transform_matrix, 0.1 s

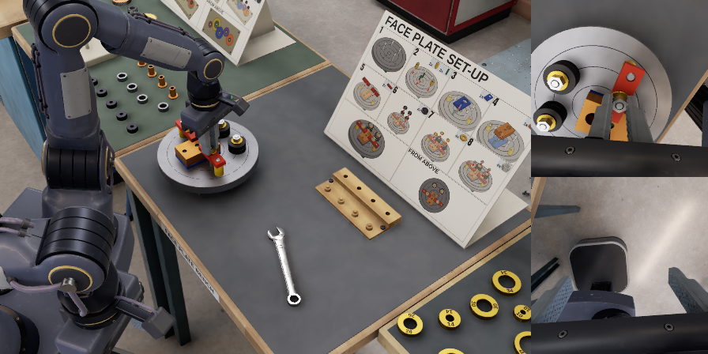R 398 -199 310, 0 0 -100, 0 -100 0, 110. L 245 407 114, -1 0 -100, -27 -96 0, 15. Base. Camera 728 -518 1046, -25 66 -70, 94 35 -1
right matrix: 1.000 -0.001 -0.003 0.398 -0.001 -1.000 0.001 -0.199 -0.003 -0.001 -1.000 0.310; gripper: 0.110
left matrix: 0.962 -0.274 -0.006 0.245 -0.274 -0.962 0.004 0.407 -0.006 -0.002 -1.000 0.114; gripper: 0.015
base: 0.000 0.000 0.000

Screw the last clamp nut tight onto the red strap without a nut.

right matrix: 1.000 -0.001 -0.001 0.399 -0.001 -1.000 0.000 -0.199 -0.001 0.000 -1.000 0.310
left matrix: 0.684 -0.730 -0.003 0.246 -0.730 -0.684 -0.002 0.407 0.000 0.004 -1.000 0.114; gripper: 0.000
